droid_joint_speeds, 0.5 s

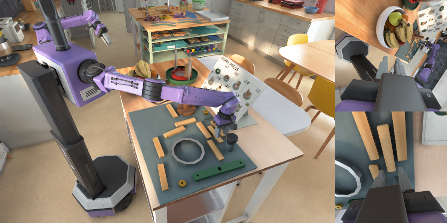R joints 109 80 45 42 -41 -90 -75, 370 -766 965, 0 0 -100, 87 -50 0, 37. L joints 127 76 66 112 -15 -85 57, 441 204 1199, 0 -71 -71, 1 -71 71, 20. Torso joints 827. Base. Camera -318 -1001 1674, 58 51 -64, 65 -76 -1

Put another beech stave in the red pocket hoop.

[-0.33, -0.12, -0.04, -0.13, 0.25, 0.23, -0.19, 0.61, 0.00, 0.00, 0.00, 0.00, 0.00, 0.00, 0.00, 0.79, 0.000, 0.000, 0.000, 0.000]
